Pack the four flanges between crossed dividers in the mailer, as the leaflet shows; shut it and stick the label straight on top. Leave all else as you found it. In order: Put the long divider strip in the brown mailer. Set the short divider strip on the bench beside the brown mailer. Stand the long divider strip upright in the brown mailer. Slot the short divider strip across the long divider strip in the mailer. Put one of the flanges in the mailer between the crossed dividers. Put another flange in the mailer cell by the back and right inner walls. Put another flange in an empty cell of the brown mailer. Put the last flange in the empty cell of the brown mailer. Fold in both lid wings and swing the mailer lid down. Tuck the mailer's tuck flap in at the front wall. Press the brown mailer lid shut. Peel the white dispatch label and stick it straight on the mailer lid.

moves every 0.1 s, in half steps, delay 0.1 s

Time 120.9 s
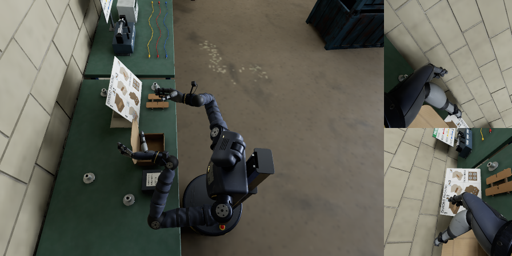C558 R473738450408483465461535585096t515488623i521606624m504606625r487607622l472604602e554796491 L445727371445483581583499556096t515512623i521394624m504394625r487393622l472396602e478791292

hold
R500498500 L500498500
R500492500e500494500 L500492500e500494500
R500486500e500486500 L502486499e501486502
R502478499e500480500 L502480499e500478500
R502472499e500474500 L500472500e500472500
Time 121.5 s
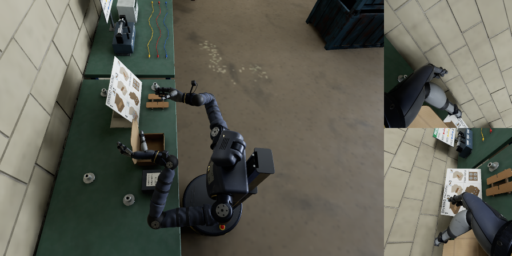C558 R473736450408483465461535585096t515488623i521606624m504606625r487607622l472604602e554794491 L446725371445483581583499556096t515512623i521394624m504394625r487393622l472396602e478789292

R500466500e500466500 L500464500e500464500
R500462500e500460500 L502460499e500460500
R500454500e502450503 L500454500e501458502
R502446499e505440503 L500448500e498452504
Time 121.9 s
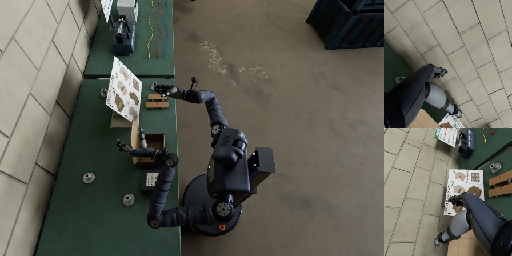C558 R473729450408483465461535585096t515488623i521606624m504606625r487607622l472604602e554788491 L446718371445483581583499556096t515512623i521394624m504394625r487393622l472396602e477782292

R502452499e504448502 L500454500e500456503
R500458500e501458502 L502458499e500458500
R499464498e500464500 L500464500e500464500
R500462500e500462500 L499464498e500464500
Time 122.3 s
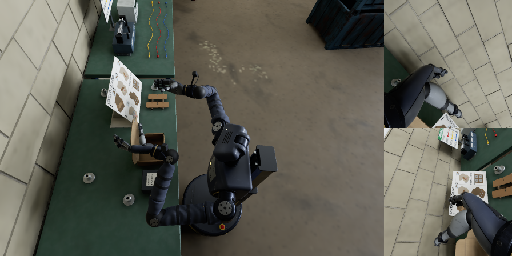C558 R473719450408483465461535585096t515488623i521606624m504606625r487607622l472604602e555776492 L446708371445483581583499556096t515512623i521394624m504394625r487393622l472396602e477773292

R500466500e499468498 L500466500e502466499
R500460500e499462498 L502460499e502460499
R502456499e499456498 L500456500e500456500
R502454499e500454500 L500454500e500454500
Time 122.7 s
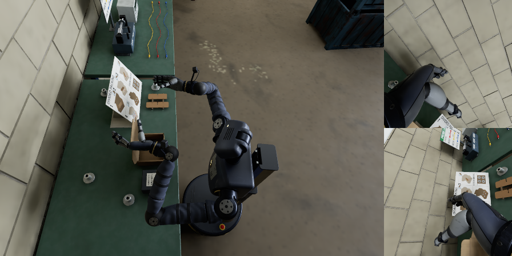C558 R473710450408483465461535585096t515488623i521606624m504606625r487607622l472604602e555766491 L446699371445483581583499556096t515512623i521394624m504394625r487393622l472396602e477762292

R499456498e500456500 L500456500e500456500
R500454500e500454500 L500454500e500454500
R500454500e501452502 L500454500e500454500
R500460500e500460500 L502460499e500460500
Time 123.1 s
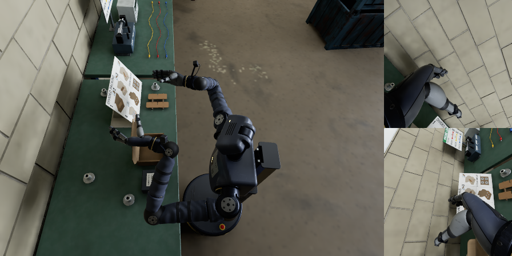C558 R473701450408483465461535585096t515488623i521606624m504606625r487607622l472604602e555759491 L445690371445483581583499556096t515512623i521394624m504394625r487393622l472396602e477755292

R500462500e499464498 L502462499e500464500
R500458500e499458498 L499458498e500458500
R502456499e500456500 L500458500e500458500
R502458499e500458500 L500460500e500458500
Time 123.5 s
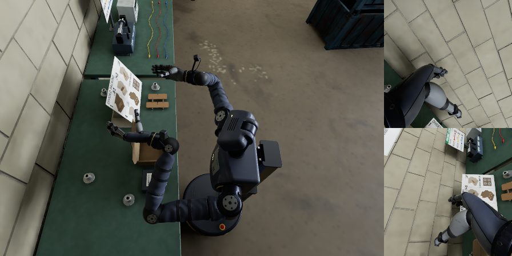C558 R473692450408483465461535585096t515488623i521606624m504606625r487607622l472604602e555750491 L445681371445483581583499556096t515512623i521394624m504394625r487393622l472396602e477746292

R502460499e500460500 L502460499e500460500
R500464500e499466498 L499462498e502462499
R500460500e499462498 L500460500e500460500
R500454500e500456500 L500456500e500456500
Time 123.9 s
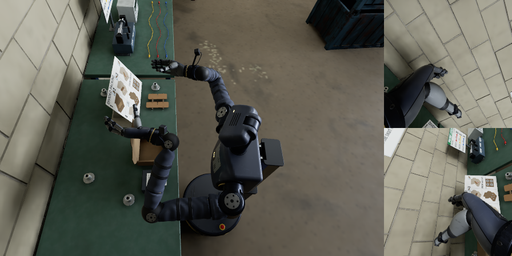C558 R473684450408483465461535585096t515488623i521606624m504606625r487607622l472604602e555741491 L445673371445483581583499556096t515512623i521394624m504394625r487393622l472396602e477738292

R500454500e500452500 L502454499e500454500
R500458500e500456500 L502456499e500458500
R502462499e500462500 L500462500e500462500
R500462500e499464498 L500464500e500462500
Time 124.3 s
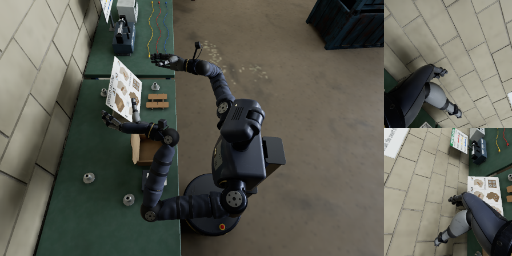C558 R473674450408483465461535585096t515488623i521606624m504606625r487607622l472604602e555732492 L446663371445483581583499556096t515512623i521394624m504394625r487393622l472396602e477728292

R499460498e499462498 L500460500e500460500
R499456498e500456500 L500456500e500456500
R502454499e500454500 L502454499e500454500
R502454499e500454500 L502454499e500454500
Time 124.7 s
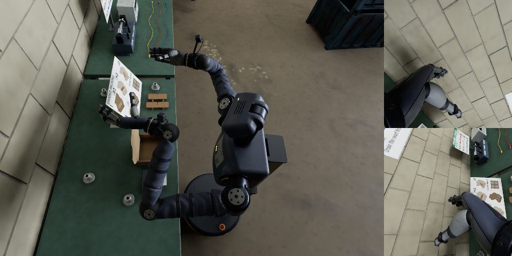C558 R473666450408483465461535585096t515488623i521606624m504606625r487607622l472604602e555723491 L445655371445483581583499556096t515512623i521394624m504394625r487393622l472396602e477719292

R500454500e500454500 L500454500e500454500
R500456500e500458500 L500456500e500456500
R500456500e500458500 L500456500e500456500
R500456500e500456500 L499456498e500456500
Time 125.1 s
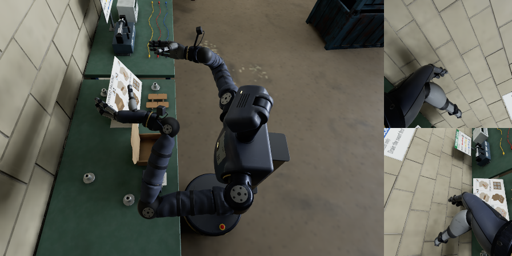C558 R473655450408483465461535585096t515488623i521606624m504606625r487607622l472604602e555711491 L446644371445483581583499556096t515512623i521394624m504394625r487393622l472396602e477707292

R502456499e500456500 L500458500e500458500
R502462499e496466498 L502462499e500460497
R500468500e493476495 L502468499e502466496
R500476500e495482497 L499476498e500474497
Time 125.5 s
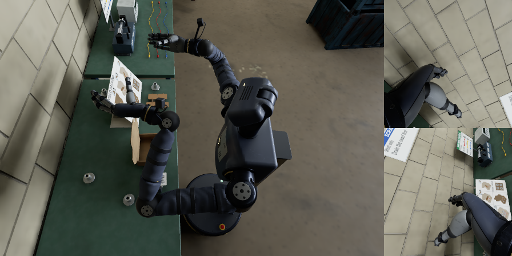C558 R473646450408483465461535585096t515488623i521606624m504606625r487607622l472604602e554704491 L446635371445483581583499556096t515512623i521394624m504394625r487393622l472396602e477699292

R500482500e499484498 L500482500e500482500
R499490498e500490500 L500490500e498490501
Re501494502
hold
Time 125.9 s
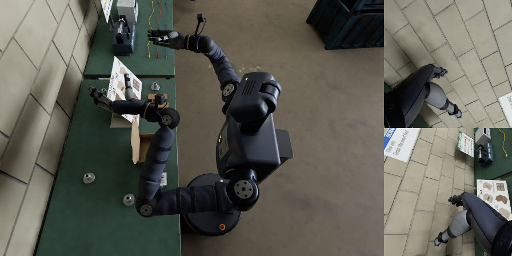C558 R473643450408483465461535585096t515488623i521606624m504606625r487607622l472604602e554702491 L445632371445483581583499556096t515512623i521394624m504394625r487393622l472396602e478697291

hold
B502500497
B508500485
B516500467
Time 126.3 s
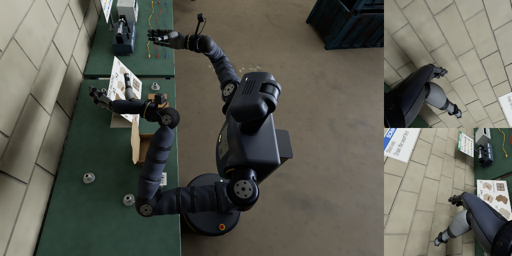C558 R474643451407483466462535586096t515488623i521606624m504606625r487607622l472604602e555702491 L445632373446483582584499555096t515512623i521394624m504394625r487393622l472396602e475697293

R497502505 L495500507 B525499451
B530498441
R493504511 B530498440
B527499448
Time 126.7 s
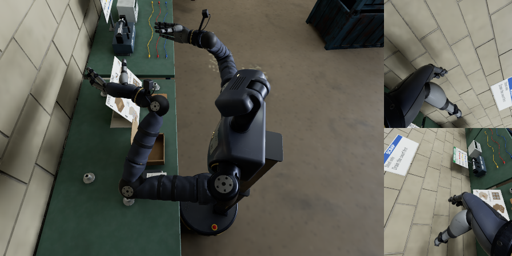C558 R478643467404483480475535590096t515488623i521606624m504606625r487607622l472604602e563702494 L439632393458483589591499542096t515512623i521394624m504394625r487393622l472396602e461696307

B520499463
R510494490 L510496490 B510500479
R507494487
L507496487
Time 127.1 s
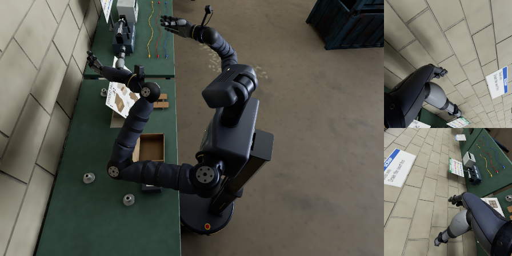C558 R482644478402483489483535592096t515488623i521606624m504606625r487607622l472604602e571702496 L436633408467483593594499534096t515512623i521394624m504394625r487393622l472396602e448697323

hold
hold
hold
hold
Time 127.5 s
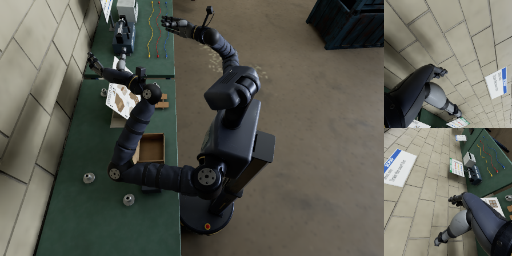C558 R482643477402483489483535592096t515488623i521606624m504606625r487607622l472604602e571702496 L436632407466483593594499534096t515512623i521394624m504394625r487393622l472396602e448697322

hold
hold
hold
hold
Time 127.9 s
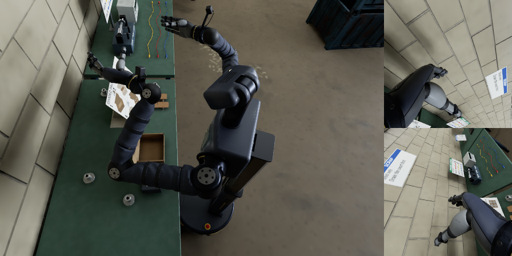C558 R483643477402483489483535592096t515488623i521606624m504606625r487607622l472604602e571702496 L436632407466483593594499534096t515512623i521394624m504394625r487393622l472396602e448697322

hold
Li501500500r500513502l500503502
Li502500500m501500500r500546492l502524507
Lm502500500r502562468l506556494
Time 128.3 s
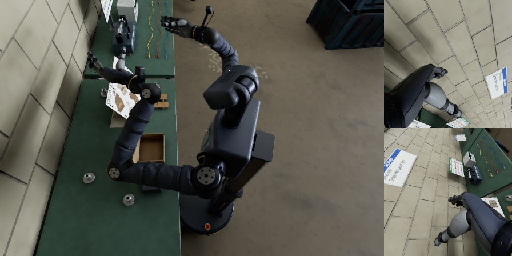C558 R482643477402483489483535592096t515488623i521606624m504606625r487607622l472604602e571702496 L436632407466483593594499534096t515512623i522394624m504394625r487400623l472397603e448697322

Li502500500r503552450l507562465
Lr502523453l505539452
Lr501505474l501511465
Ll500498486
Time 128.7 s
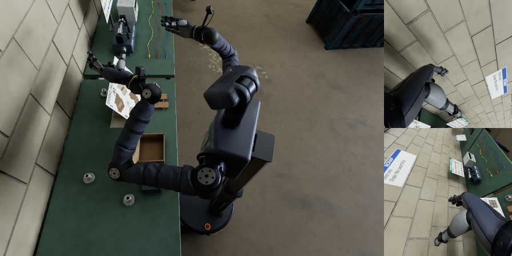C558 R483643477402483489483535592096t515488623i521606624m504606625r487607622l472604602e571702496 L436632407466483593594499534096t515512623i524395624m506394625r490460569l478461564e448697322

Lr500499497l501500496
Lr500500498l501500498
Ri501500500r500487501l500497502 Ll500500498
Ri502500500m501500500r500460494l502476507 Ll500500499
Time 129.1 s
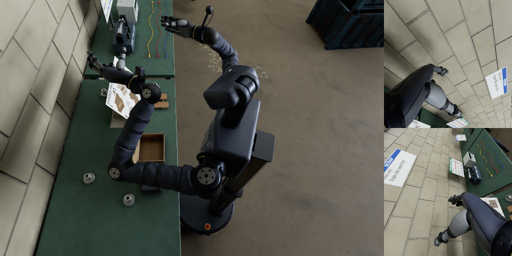C558 R483643477402483489483535592096t515488623i521606624m504606625r487604622l472604602e571702496 L436632407466483593594499534096t515512623i524395624m506394625r490460566l479461561e448697322

Rm502500500r502438468l506444494
Ri502500500m502500500r503448451l507438465
Rr502474452l505460454
Rr501495472l502489463
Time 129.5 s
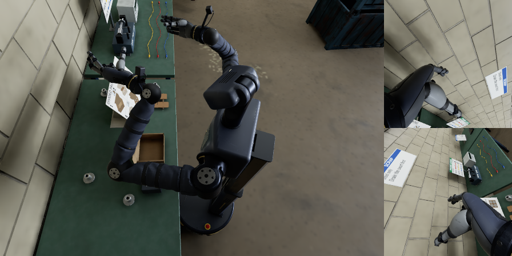C558 R482643477402483489483535592096t515488623i523605624m506606625r490541584l478541586e571702496 L436632407466483593594499534096t515512623i524395624m506394625r490460566l479461560e448697322

Rl500500487
Rt500501501i500497501m500498500l500501494 Lt500498501i500503501m500502500
R492504503501498504500t500510501i500487501m500490500 L500510500498502501500t500490501i500513501m500510500
R480508510502494509500t500511501i500485501m500488500 L501524502494506502500t500489501i500515501m500512500
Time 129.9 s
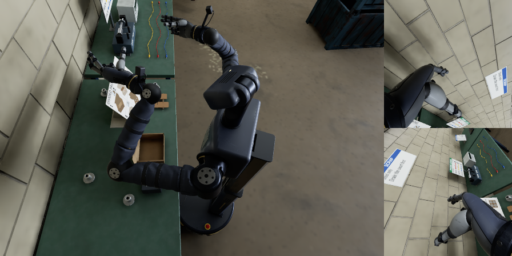C558 R482643477402482488482534592096t515490624i524601626m506603625r490540566l478539560e570703496 L436633407467483593594499533096t515509624i524399626m506397625r490460566l479461560e448697322

R460518521501490517500t500515501i500488500m500488500 L501550507488512504500t500486501i500512500m500512500
R445526530500486526500t500513500i500492499m500488500 L500576510482518506500t500488500i500510500m500512500e501544446
R437532537501482530500t500506500i500496500m500495500 L500590510478522507500t500487500i500511500m500512500
R437532537500482533500t500505500i500496500m500495500 L502594509476524509500t500488500i500511500m500512500
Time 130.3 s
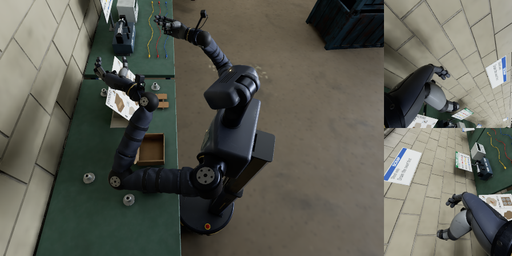C558 R474647482407469480470531590068t515506624i524588625m506590625r490540566l478539560e565717492 L437645409477492597597506524068t515495625i524413626m506411625r490460566l479461560e448703316

R442534536499482534500t500504500m500499500 L506594511476524509500t500488500i500511500m500512500e510540439
R445534533496482534500t500501500i500499500 L505592513478524507500t500489500i500512500m500512500e510532439
R452534533496482534500t500504500i500498500m500498500 L505594513478524507500t500491500i500513500m500512500e511526443
R455534530493482533500t500499500i499500500 L504596515476526509500t500491500i500506500m500511500e512520447
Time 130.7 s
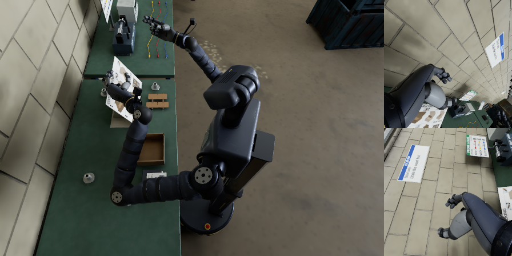C558 R462653489421448468451523584063t515509624i524585625m506588625r490540566l478539560e560735482 L439666412494507600599514505039t515481625i524428626m506426625r490460566l479461560e450712303

R463534527493482533500i500501500 L502596516476526509500t500492500i500505500m500505500e511514453
R469532525490482533500i500501500 L501596514478524507500t500497500m500504500e510506461
R479534522489482531500 L504596515478524507500m500501500e507500467
R486532518490484533500 L505596516476526509500t500495499i499504499m500504499r500499499l500500499e503492472
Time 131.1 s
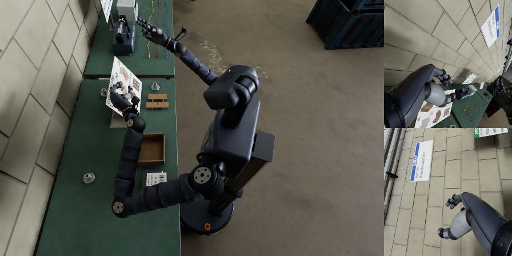C558 R454660495444427462434512574062t515508624i524585625m506586625r490540566l478539560e559740478 L440690416513526596596519482025t515474625i524435626m506434625r490460566l479461560e453715292

R494534518489486534500 L502594516476526509500t500498500i500500499m500501500r500499500e500486480
R498534514486486534500 L501592514477524510500i500499500e497484487
R505534509488486533500 L502594516479522509500r500500501e492474496
R511532507488486533500 L502592516479522509500e490470503
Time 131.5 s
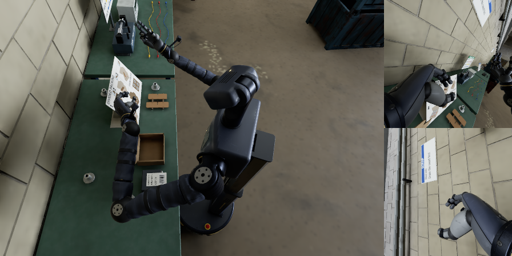C558 R455667498467412465425501566063t515508624i524585625m506586625r490540566l478539560e558740479 L441711419527543586590521461022t515472625i524435625m506435625r490460566l478461559e452712289

R517534505486488534500 L504592515479524509500
R521534501486488534500 L505590516479524509500
R524534499486490534500 L503574513481518508500
R527534499486490534500 L502550509487512505500
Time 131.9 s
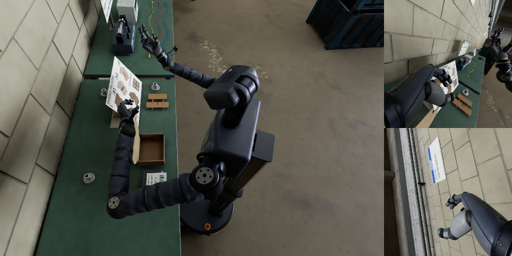C558 R460674499493404473421488560063t515508624i524585625m506586625r490540566l478539560e554744475 L442730422537557573581519444022t515472625i524434626m506435625r490460566l478461559e450705293

R529534498485490532500 L502526503492506503500
R532534495486490534500 L500510500
R535534493486490534500
R535534493486492534500
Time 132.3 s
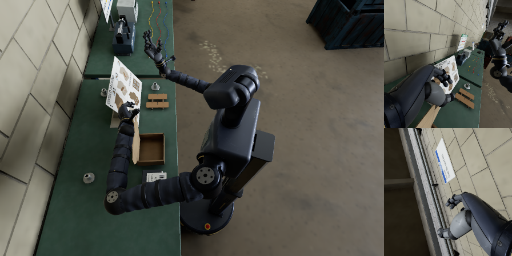C558 R467680499515403482421477557063t515508624i524585625m506586625r490540566l478539560e551748470 L442734422538560571579518442022t515472625i524434626m506435625r490460566l478461559e449703294

R535536493484492535500
R535538493484492535500
R537538492486492534500
R535538490486492534500
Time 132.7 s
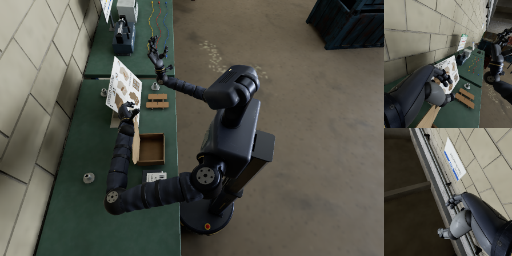C558 R476690498543410496425462555063t515508624i524585625m506586625r490540566l478539560e547753461 L442734422538560571579518442022t515472625i524434626m506435625r490460566l478461559e449703294

R535538490486492534500
R535540490486492534500
R534540491487492535500
R532540493487492535500
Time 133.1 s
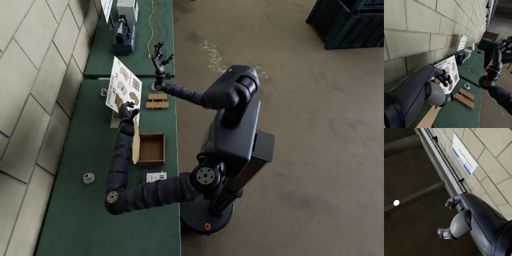C558 R485699496564423508433450555063t515508624i524585625m506586625r490540566l478539560e544757454 L442734422538560571579518442022t515472625i524434626m506435625r490460566l478461559e449703294

R531540491487492535500
R528542491486492534500e482514461
R528542491486492534500 L502500499
R528544491487492535500
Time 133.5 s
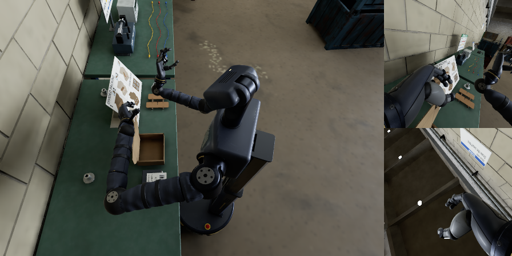C558 R492708495580443520443440557063t515508624i524585625m506586625r490540566l478539560e541760447 L442734422538560571579518442022t515472625i524434626m506435625r490460566l478461559e449703294

R524544491487492535500
R522546493486492534500
R519546492487492535500
R517548492487490535500
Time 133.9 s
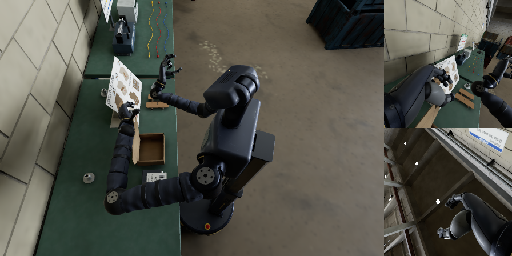C558 R497718494589464528454434560063t515508624i524585625m506586625r490540566l478539560e539761442 L443734422538560571579518442022t515472625i524434626m506435625r490460566l478461559e449703294

R515548493489490534500
R512550493488490533500
R509550493486490534500
R508552494486490534500
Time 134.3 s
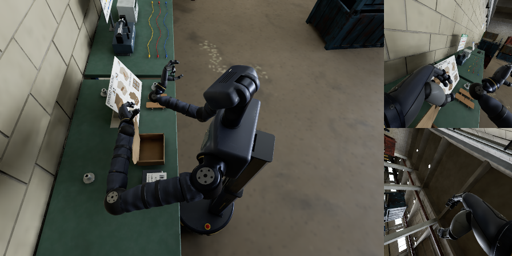C558 R500731493592494538469429564063t515508624i524585625m506586625r490540566l478539560e538763434 L443734422538560571579518442022t515472625i524434626m506435625r490460566l478461559e449703294

R505552496486490534500
R502552496486490534500
R496552495486490534500
R495554497486488531500
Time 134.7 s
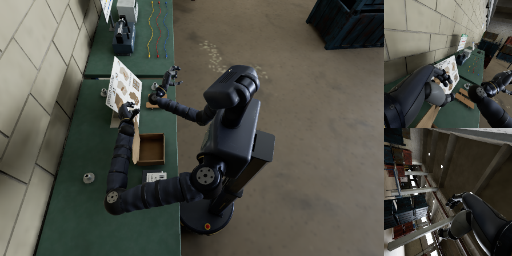C558 R500742492588517544480430568063t515508624i524585625m506586625r490540566l478539560e537764429 L443734422538560571579518442022t515472625i524434626m506435625r490460566l478461559e449703294

R492556499486488531500
R489556499485488532500
R486556498482488532500
R484556500482488532500e506504485
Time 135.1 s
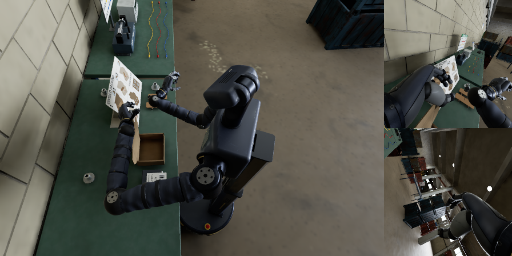C558 R498755492577542548490434574063t515508624i524585625m506586625r490540566l478539560e537765424 L443734422538560571579518442022t515472625i524434626m506435625r490460566l478461559e449703294

R480556500483488531500e511504501
R477556503482486529500e511504501
R474558503479486529500e507502492
R473558501478488530500e506502495
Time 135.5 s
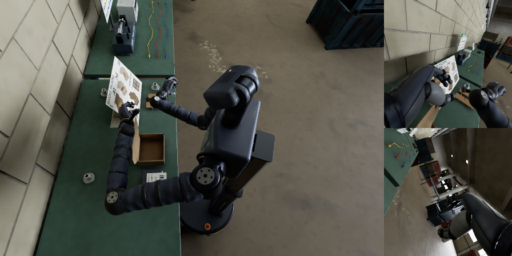C558 R493768492561564547496443582063t515508624i524585625m506586625r490540566l478539560e539765423 L443734422538560571579518442022t515472625i524434626m506435625r490460566l478461559e449703294

R471556502479488529500e510502510
R470554503478488527500e509502511 L500500500
R477538503483490521500
hold
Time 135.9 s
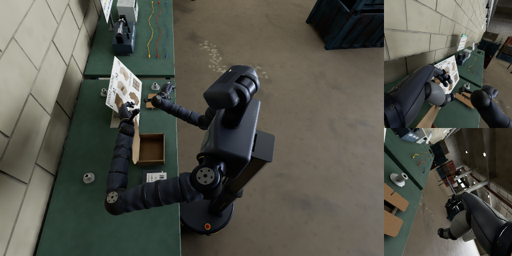C558 R486781493543581540499456590063t515508624i524585625m506586625r490540566l478539560e541766423 L442734422538560571579518442022t515472625i524434626m506435625r490460566l478461559e449703294

R497502500
hold
hold
R491516502493498508500
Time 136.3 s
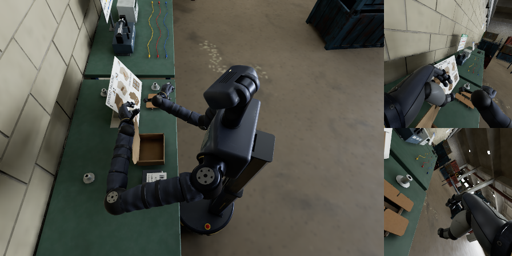C558 R485782493540583539499457590063t515508624i524585625m506586625r490540566l478539560e541766423 L442734422538560571579518442022t515472625i524434626m506435625r490460566l478461559e449703294

R475538504484492518500e505500516
R465552507476490524500e511498537
R462554510474490525500e511496547
R459554506473490527500e509494547
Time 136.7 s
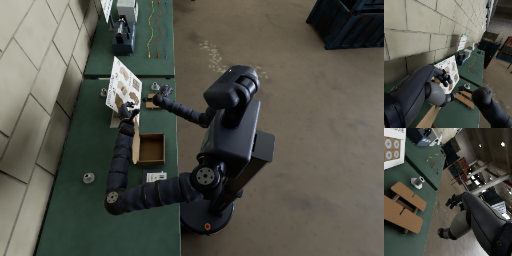C558 R477792493525593528498471596063t515508624i524585625m506586625r490540566l478539560e542765429 L443734422538560571579518442022t515472625i524434626m506435625r490460566l478461559e449703294

R459554506471492525500e507492548
R459552506470492523500e505490549
R459552506470494523500e501490540
R467542506476496521500e498490527
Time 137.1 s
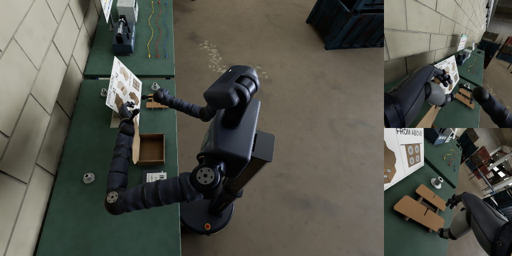C558 R468804494507599508496492600063t515508624i524585625m506586625r490540566l478539560e543763439 L443734422538560571579518442022t515472625i524434626m506435625r490460566l478461559e449703294

R477528506484498515500e499492518
R490514503491498507500e500496513
R497506500495500504500
hold
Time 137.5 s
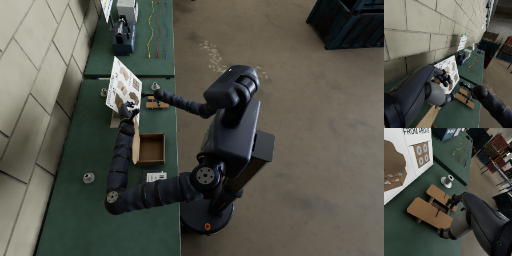C558 R464808494500600500496500600063t515508624i524585625m506586625r490540566l478539560e542762442 L442734422538560571579518442022t515472625i524434626m506435625r490460566l478461559e449703294

hold
R500518500500498500500
R502534499
R502540499
